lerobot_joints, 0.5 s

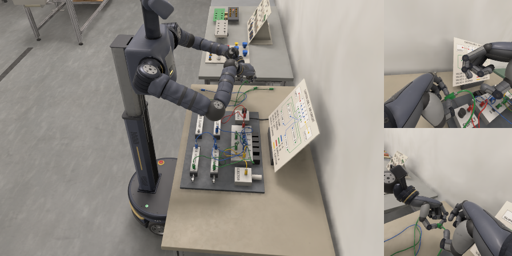R joints 66 7 -78 97 37 -56 65, 487 202 247, -3 41 -91, 82 53 21, 11, tips 17 28 106, 17 65 108, 6 43 74, -10 40 66, -21 39 60. L joints 6 58 -19 103 103 -36 10, 504 234 182, -1 -80 -59, -100 6 -6, 2, tips 18 -34 106, 19 -57 108, 7 -44 64, -10 -43 57, -22 -41 52. Torso joints 780. Base. Camera 508 -1379 1250, -16 73 -66, 98 17 -4
{"right_j1.pos": 65.7, "right_j2.pos": 7.5, "right_j3.pos": -78.4, "right_j4.pos": 97.5, "right_j5.pos": 36.6, "right_j6.pos": -55.8, "right_j7.pos": 64.6, "right_grip.pos": 12, "right_thumb_x.pos": 17.1, "right_thumb_y.pos": 28.2, "right_thumb_z.pos": 106.3, "right_index_x.pos": 17.4, "right_index_y.pos": 65.4, "right_index_z.pos": 107.8, "right_middle_x.pos": 6.4, "right_middle_y.pos": 43.2, "right_middle_z.pos": 74.2, "right_ring_x.pos": -9.9, "right_ring_y.pos": 40.3, "right_ring_z.pos": 66.2, "right_little_x.pos": -21.5, "right_little_y.pos": 39.1, "right_little_z.pos": 59.6, "left_j1.pos": 6.4, "left_j2.pos": 58.1, "left_j3.pos": -18.8, "left_j4.pos": 103.2, "left_j5.pos": 102.7, "left_j6.pos": -35.7, "left_j7.pos": 9.9, "left_grip.pos": 2, "left_thumb_x.pos": 17.8, "left_thumb_y.pos": -33.9, "left_thumb_z.pos": 106.1, "left_index_x.pos": 18.8, "left_index_y.pos": -57.5, "left_index_z.pos": 107.7, "left_middle_x.pos": 6.5, "left_middle_y.pos": -44.5, "left_middle_z.pos": 63.7, "left_ring_x.pos": -10.3, "left_ring_y.pos": -42.8, "left_ring_z.pos": 56.6, "left_little_x.pos": -21.9, "left_little_y.pos": -41.0, "left_little_z.pos": 51.5, "t1.pos": 779.9, "forward.pos": 0.0, "left.pos": 0.0, "turn_left.pos": 0.0}

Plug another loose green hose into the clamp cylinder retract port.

{"right_j1.pos": 65.7, "right_j2.pos": 7.5, "right_j3.pos": -78.4, "right_j4.pos": 97.4, "right_j5.pos": 36.5, "right_j6.pos": -55.8, "right_j7.pos": 64.6, "right_grip.pos": 12, "right_thumb_x.pos": 17.1, "right_thumb_y.pos": 28.0, "right_thumb_z.pos": 106.4, "right_index_x.pos": 16.7, "right_index_y.pos": 65.2, "right_index_z.pos": 107.8, "right_middle_x.pos": 6.4, "right_middle_y.pos": 43.2, "right_middle_z.pos": 74.3, "right_ring_x.pos": -9.9, "right_ring_y.pos": 40.3, "right_ring_z.pos": 66.3, "right_little_x.pos": -21.1, "right_little_y.pos": 39.1, "right_little_z.pos": 59.9, "left_j1.pos": -3.6, "left_j2.pos": 61.5, "left_j3.pos": -15.5, "left_j4.pos": 111.1, "left_j5.pos": 105.9, "left_j6.pos": -23.8, "left_j7.pos": 20.4, "left_grip.pos": 0, "left_thumb_x.pos": 17.7, "left_thumb_y.pos": -36.7, "left_thumb_z.pos": 104.2, "left_index_x.pos": 19.5, "left_index_y.pos": -53.2, "left_index_z.pos": 105.4, "left_middle_x.pos": 6.5, "left_middle_y.pos": -44.4, "left_middle_z.pos": 64.3, "left_ring_x.pos": -10.5, "left_ring_y.pos": -42.5, "left_ring_z.pos": 56.9, "left_little_x.pos": -21.9, "left_little_y.pos": -42.0, "left_little_z.pos": 51.6, "t1.pos": 780.2, "forward.pos": 0.0, "left.pos": 0.0, "turn_left.pos": 0.0}
